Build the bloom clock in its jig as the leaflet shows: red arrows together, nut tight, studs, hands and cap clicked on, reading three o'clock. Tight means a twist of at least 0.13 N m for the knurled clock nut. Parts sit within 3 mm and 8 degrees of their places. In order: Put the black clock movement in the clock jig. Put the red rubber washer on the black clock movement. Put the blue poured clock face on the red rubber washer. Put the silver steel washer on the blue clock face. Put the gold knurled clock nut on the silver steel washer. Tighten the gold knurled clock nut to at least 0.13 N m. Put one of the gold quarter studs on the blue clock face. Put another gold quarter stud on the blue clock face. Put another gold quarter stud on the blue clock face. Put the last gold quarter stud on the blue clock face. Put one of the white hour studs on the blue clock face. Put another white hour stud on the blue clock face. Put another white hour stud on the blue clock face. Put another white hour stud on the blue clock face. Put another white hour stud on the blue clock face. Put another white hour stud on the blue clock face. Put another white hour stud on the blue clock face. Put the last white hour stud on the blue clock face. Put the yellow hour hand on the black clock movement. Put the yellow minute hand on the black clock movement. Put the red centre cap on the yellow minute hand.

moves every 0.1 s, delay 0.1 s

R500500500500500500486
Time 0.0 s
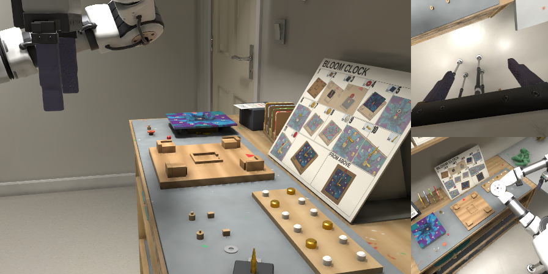C515 R454528379500600500515500401110e465503462

R505504500500497500500e497495504
R514510499500492500500e494490509
R528520498500483500500e488479513
R541529497500476500500e490483510
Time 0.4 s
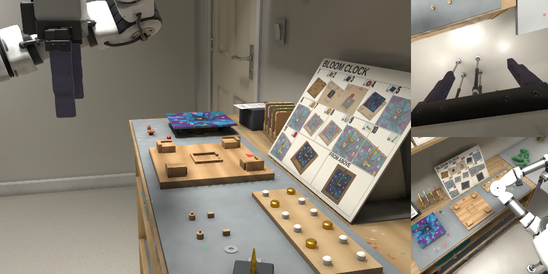C515 R458531379500600500523500403100e464501464

R549534497500471500500
R553536496499469499500
R554538496500469499500
R553538496500469499500
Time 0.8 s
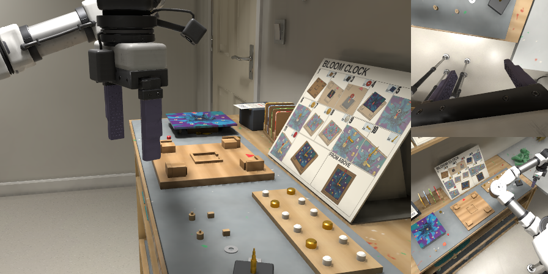C515 R478545378500600500560500420096e462498466

R553538496500469499500
R553537496499468499500
R551536496499470499500
R547533496500473499500
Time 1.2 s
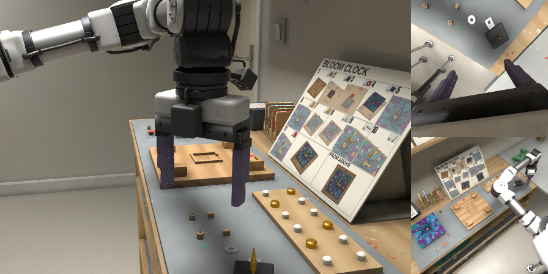C515 R500561376499600500589501455096e466504460

R537527497500478499500
R526519497500484499500
R515510498500491499500
R506504499
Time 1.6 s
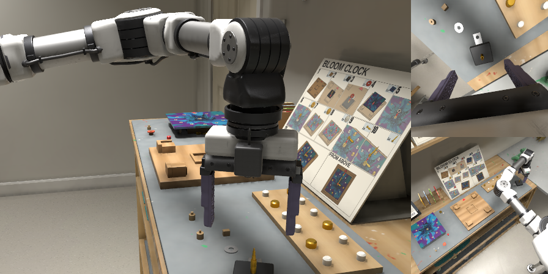C515 R514571375500600500598500481096e469510453

hold
R500500500
R500500500499500500482
R500505500
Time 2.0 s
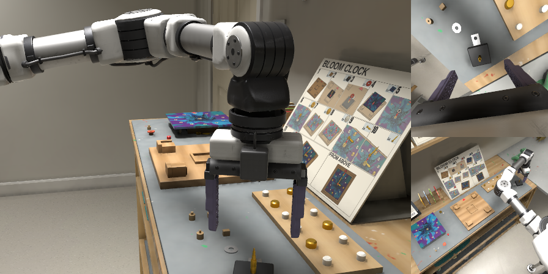C515 R515571375500600500598500482096e469510453

R501512501500499500500
R501520502
R501526502
R501528502
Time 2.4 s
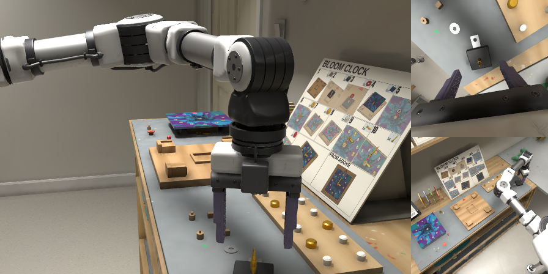C515 R515577375500600500599500483078e469513453

R501526501
R500522500
R500517500
R500510500
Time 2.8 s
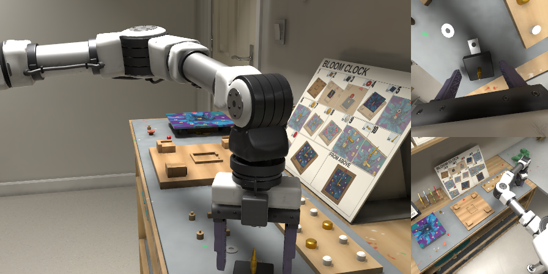C515 R515587376500600500599500483078e470518453

R500505500500500500460
R500502500500500500460
R500501500500500500460
hold
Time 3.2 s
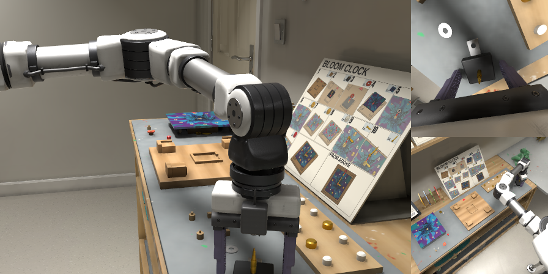C515 R515589376500600500599500483078e470519453

hold
R500499500500500500460
R500499500500500500460
R500500500500500500490
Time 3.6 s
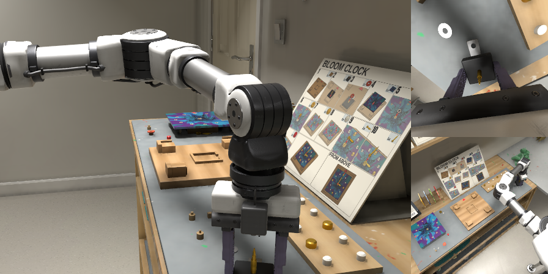C515 R515589376500600500599500483055e470520453

R500500500500500500490
R500496500500500500490
R500490500
R499485507500502500500
R498482518500505500500
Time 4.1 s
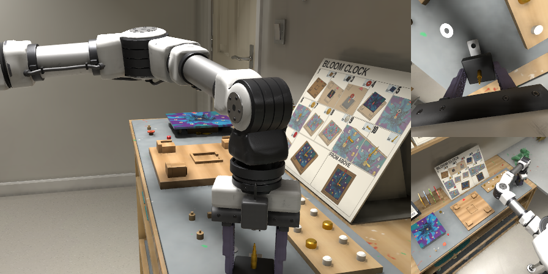C515 R515587376500600500599500483055e470519453

R496484535499509500500
R494489550500513500500
R492494559500516501500
R491495562500518501500
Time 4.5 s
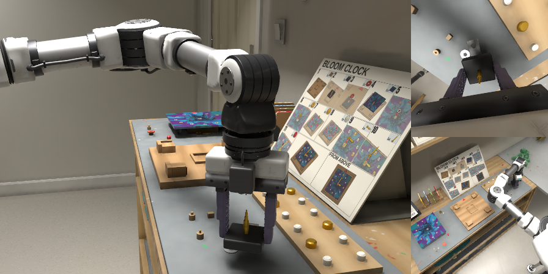C515 R513581392501600500595499469055e466515466

R492495564500518501500
R492495564501518500500
R491495563501518500500
R491494563501518500500
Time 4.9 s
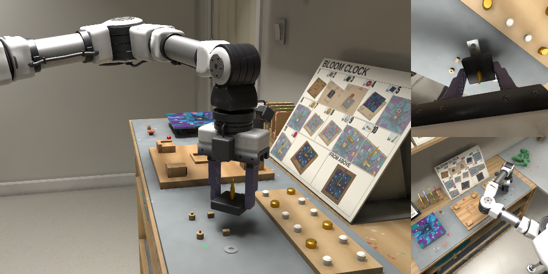C515 R510579418500600500583499445055e455514486

R492494564500518501500
R492494564500518501500
R492496563500518500500
R491496563501518500500
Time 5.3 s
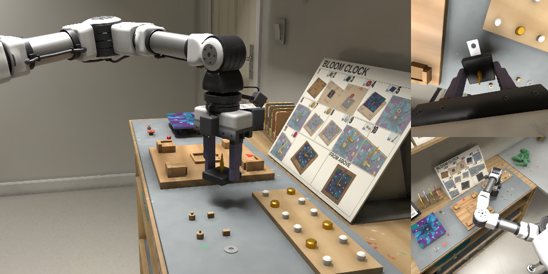C515 R506577445500600499566499425055e440513502

R491498563501518500500
R492499564500518500500
R492500563500517500500
R492500563500517500500
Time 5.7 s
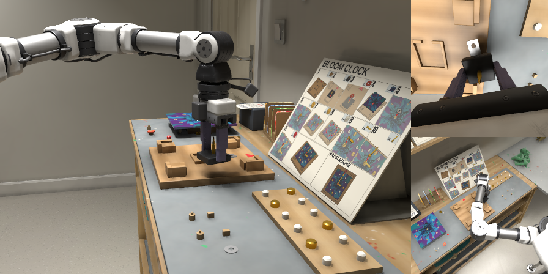C515 R503576472500600499545499411055e424514513

R493501557501516500500
R494504548501514500500
R495508533501510501500
R497513518500505501500
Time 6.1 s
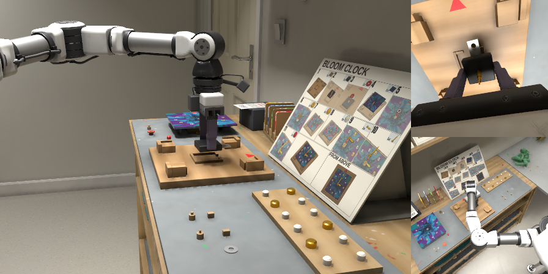C515 R500577494500600500525500403055e414516518

R499512506500502500500
hold
R500501500
hold
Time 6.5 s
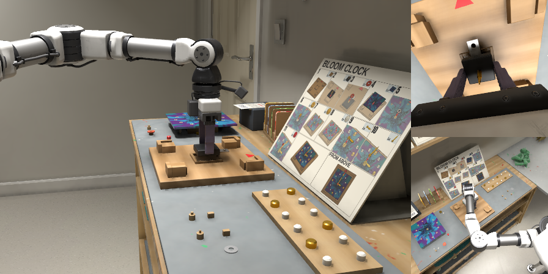C515 R499581497500600500522500402055e412518519

hold
R500500500499500497500
R499501500496500493500
R499503500495500493500
R499505499
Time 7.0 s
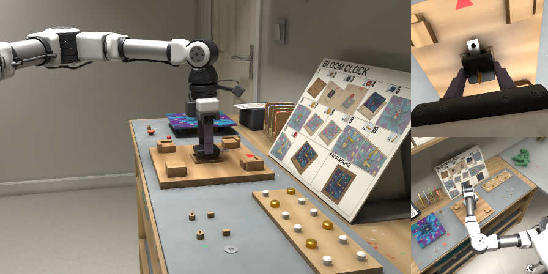C515 R499581497506600496522495403055e409519520

R500505499
R499503500
R498501502501500501500
R498502501502500503500
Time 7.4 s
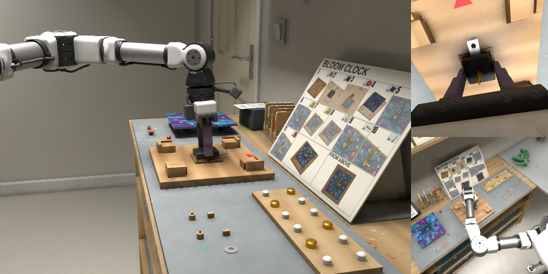C515 R499583497507600495522493403055e407521521

R499504500504500505500
R500505500504500505500
R500505500502500504500
R500503500501500503500
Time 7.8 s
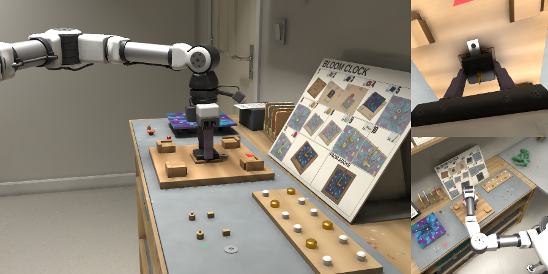C515 R499584497502600499522499402055e410520520

hold
hold
R500500500500500500519
hold
hold
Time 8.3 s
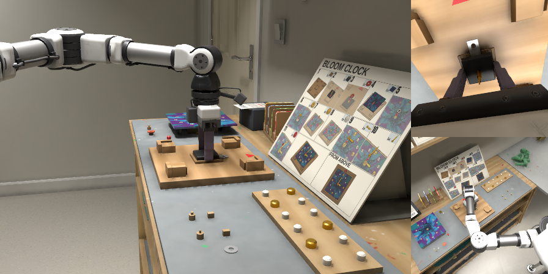C515 R499585497500600500522500402055e412520519

hold
hold
hold
R500499500
R500494500
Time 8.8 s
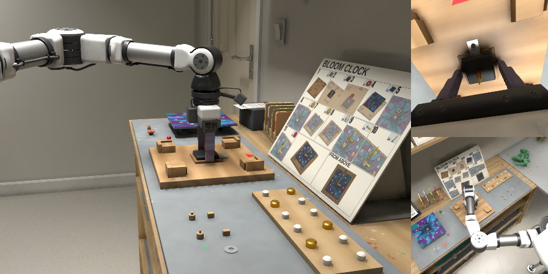C515 R499585497500600500522500402074e412520519

R500487500
R499475500
R498467503500499500468
R491472515500496500500
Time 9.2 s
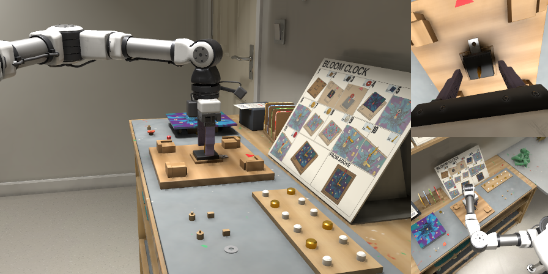C515 R499579497500600500522500402074e411517519

R482483530500492500500
R473495546500487500500
R467503555500485500500
R464509559500484500500
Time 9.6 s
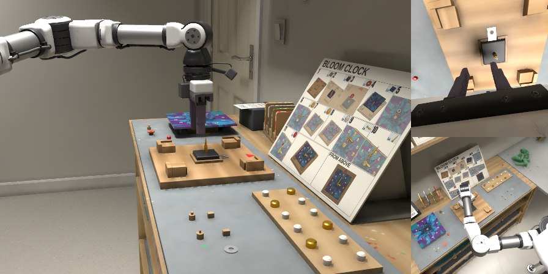C515 R492571508500600500533500405042e403513521

R465510559500483500500
R465510559500483500500
R465510559500484501500e471509502
R464510560500484501500
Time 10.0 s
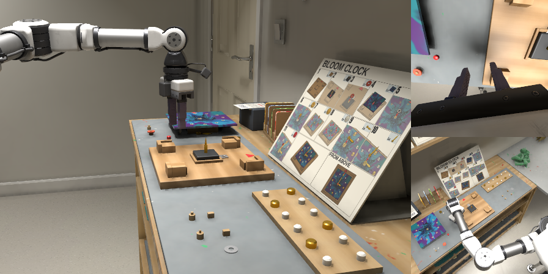C515 R477575533501600500554500416042e388515524

R465509559500484500500
R466509556501484500500
R469508551501485500500
R477506539500489500500
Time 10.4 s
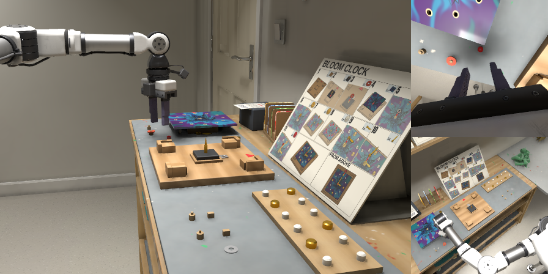C515 R463579557500600499572500431042e379518524

R485504525500493500500
R494502512
hold
hold
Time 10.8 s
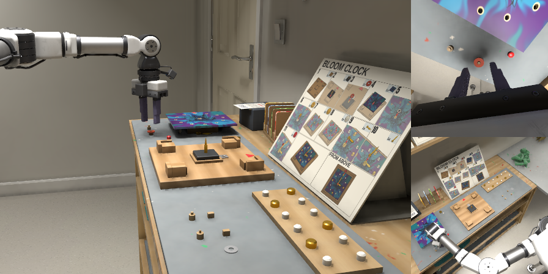C515 R456581569500600499580499439042e378520524

hold
R500508499501500500493
R500517499
R499520500
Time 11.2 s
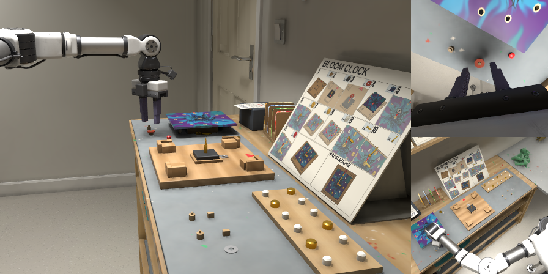C515 R456582569500600500579500439042e378520524

R500517500
R500511500
R500505500500500500478
hold
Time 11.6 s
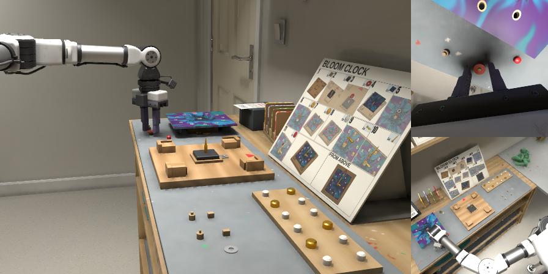C515 R456589569500600500580500439035e377524524

hold
hold
R500499500
R500494500
R501488498
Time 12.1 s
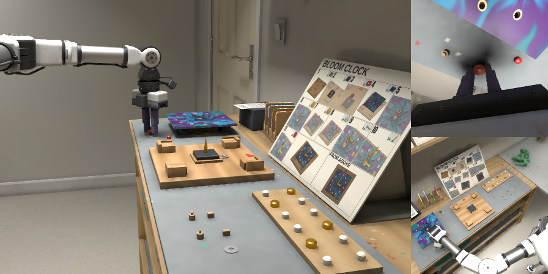C515 R456589569500600500580500439023e377524524

R506483491
R512481481
R520484466
R527489455
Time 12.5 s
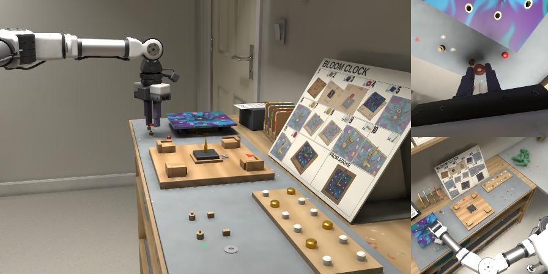C515 R459582563500600501580500439023e378520524

R531491449
R532491447
R532491446
R532491446
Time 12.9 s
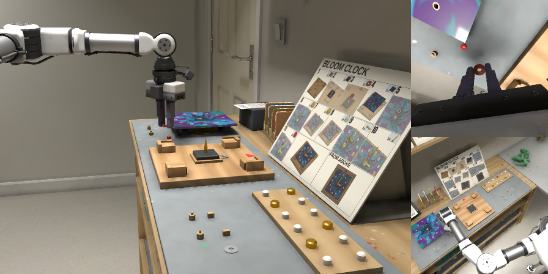C515 R472578542500600501580500439023e382517524

R532491446
R532491446
R532490447
R532490448
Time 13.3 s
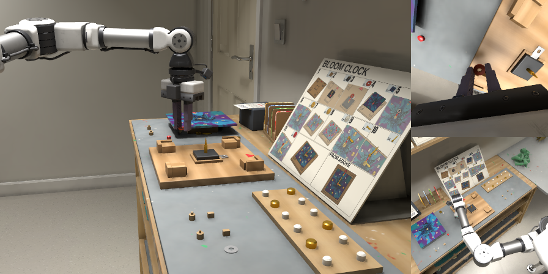C515 R485574520500600500580500439023e393514523

R530492450
R527495455
R520499468
R512502481
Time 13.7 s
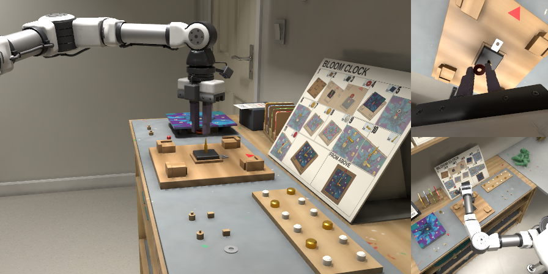C515 R497571500500600500579500439023e408511519

R505503492
hold
R500500500
hold
R500500500
R500502500
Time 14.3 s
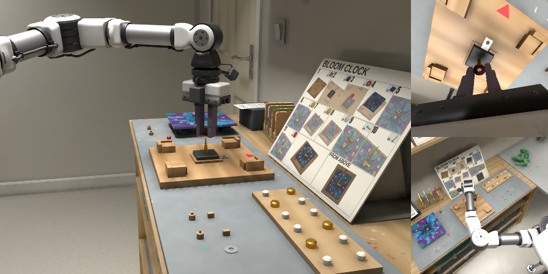C515 R499572496500600500580500439023e412512518

R500505500
R499511500
R499516500
R500515500e500512502
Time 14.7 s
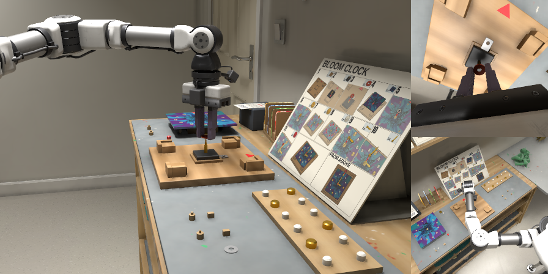C515 R499574496500600500580500439023e412513518

R501510500500496500500
R500505500500477500500
R500502500500457500500
R500501500500446500500
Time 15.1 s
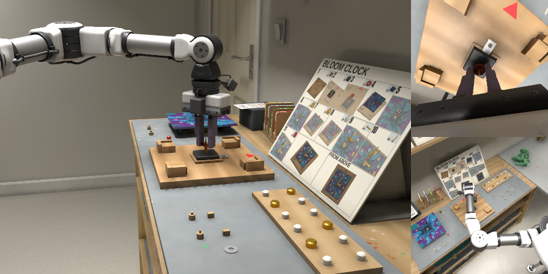C515 R499579496500600500587500450023e412516519

R500501500500444500500
R500501500500444500500
R500500500500448500500
R500500500500466500500
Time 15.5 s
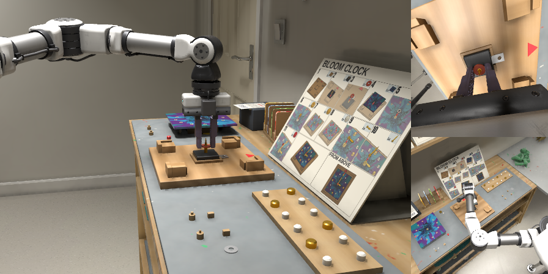C515 R499579496500600500597500526023e412514518

hold
hold
R500500500500500500500
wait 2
R500502500
